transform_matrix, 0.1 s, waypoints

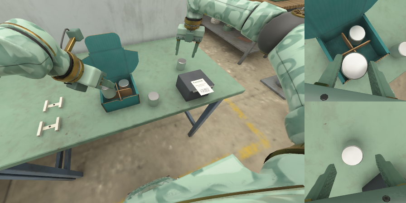R 637 -365 98, -2 0 -100, -59 -81 1, 72. L 511 35 141, 39 -37 -85, -69 -72 0, 47. Base. Head -20 54. Camera 190 -25 422, 55 -20 -81, -34 -94 0
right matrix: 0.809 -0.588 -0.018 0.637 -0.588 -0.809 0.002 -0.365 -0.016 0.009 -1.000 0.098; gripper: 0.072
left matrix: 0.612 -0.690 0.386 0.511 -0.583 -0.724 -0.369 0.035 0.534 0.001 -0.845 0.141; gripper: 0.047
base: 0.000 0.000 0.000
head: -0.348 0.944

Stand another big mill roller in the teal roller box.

right matrix: 0.810 -0.586 -0.014 0.636 -0.586 -0.810 -0.002 -0.364 -0.010 0.009 -1.000 0.098
left matrix: 0.618 -0.681 0.393 0.510 -0.573 -0.732 -0.368 0.035 0.538 0.002 -0.843 0.143; gripper: 0.037
head: -0.334 0.944
